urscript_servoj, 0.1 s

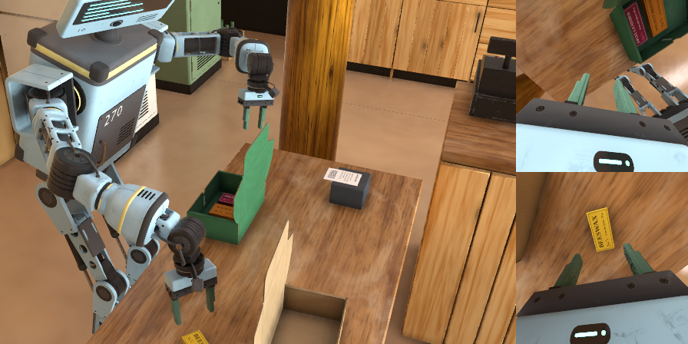R joints 106 48 -108 54 95 -68 44, 603 -506 102, 11 -9 -99, -61 -80 0, 75. L joints 93 59 -72 114 92 -88 11, 439 256 201, 1 -21 -98, -67 -73 15, 44. Torso joints 469. Base. Camera 1094 -1428 1148, -30 79 -53, 93 37 4
servoj([1.8556, 0.8400, -1.8937, 0.9405, 1.6580, -1.1782, 0.7616]) # right
rq_move(81) # right
servoj([1.6261, 1.0377, -1.2595, 1.9875, 1.6010, -1.5289, 0.1977]) # left
rq_move(152) # left
set_torso([0.469])
set_base([0.000, 0.000, 0.0000])

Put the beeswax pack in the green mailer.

servoj([1.8168, 0.8217, -1.8843, 0.9018, 1.6615, -1.1530, 0.7446]) # right
rq_move(88) # right
servoj([1.6264, 1.0361, -1.2598, 1.9859, 1.6007, -1.5295, 0.1978]) # left
